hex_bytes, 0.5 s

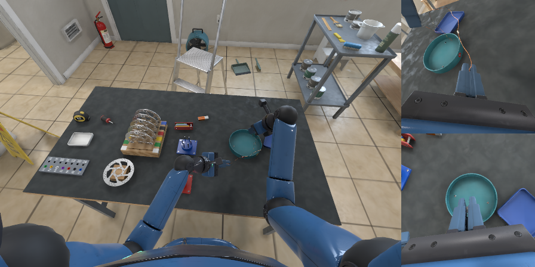R 243 661 504, -24 88 40, 86 0 51, 8. L 113 712 358, 77 55 31, -1 50 -86, 2. Base. Camera 1611, 0 81 59, 100 0 0

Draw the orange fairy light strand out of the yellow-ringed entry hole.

8607F888E800800800FFF800800800800800800FF6800800800
